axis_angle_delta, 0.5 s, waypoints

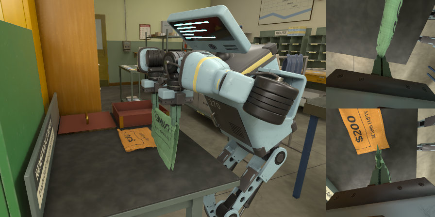R 443 -14 204, -1 0 -100, -100 0 1, 3. L 439 186 204, -1 0 -100, -100 0 1, 2. Base. Camera 734 831 468, -34 -89 -29, -93 36 1

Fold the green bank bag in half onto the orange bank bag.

right position: -2.9 -11.6 1.5; rotation: -0.02 -0.52 -0.85 0.3; gripper: 0.4
left position: -2.9 -11.4 1.5; rotation: 0.38 -0.59 -0.71 0.6; gripper: 0.0
base: -0.1 -0.1 0.0
